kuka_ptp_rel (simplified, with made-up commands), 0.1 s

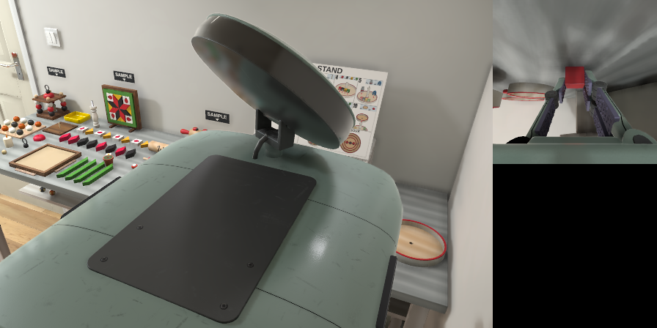R joints -55 77 75 59 64 79 -108, 877 132 31, 26 -70 -67, 94 34 0, 29. Torso joints 619. Base. Camera -343 -182 816, 79 36 -49, 42 -91 1

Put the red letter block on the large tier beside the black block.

PTP_REL {A1 -0.18, A2 0.19, A3 -0.11, A4 0.01, A5 -0.12, A6 0.26, A7 0.03}
GRIP(25.1)
